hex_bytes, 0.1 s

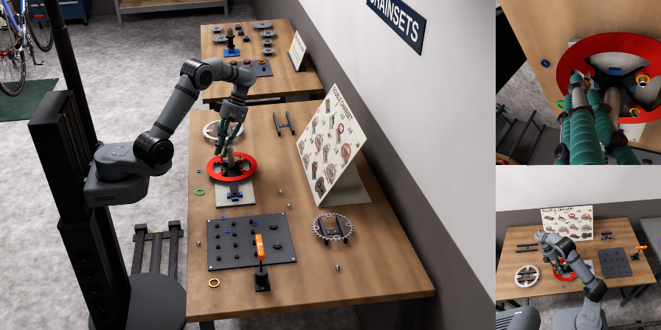R -157 995 1541, -36 88 -31, 67 47 58, 21. Base. Camera 1070, -3 57 82, 100 5 0

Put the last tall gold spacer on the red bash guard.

80081181E800800800DE0800800800
